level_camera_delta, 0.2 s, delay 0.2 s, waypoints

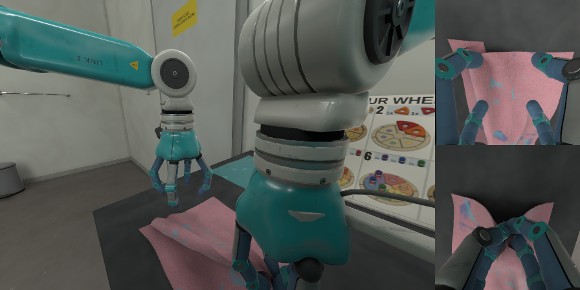R 60 175 104, 1 100 -1, -100 1 5, 0, tips 0 -2 124, 7 0 124, 0 11 123, -12 0 119. L -74 169 267, -1 100 0, 5 0 100, 69, tips 0 41 123, 41 0 123, 0 -41 123, -41 0 123. Base. Camera 241, 0 27 96, 100 0 0

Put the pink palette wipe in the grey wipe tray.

R500500500t500519487i475500482m500476484r513500492 L504499499500500500501t500500500i500500500m500500500r500500501 B500500500
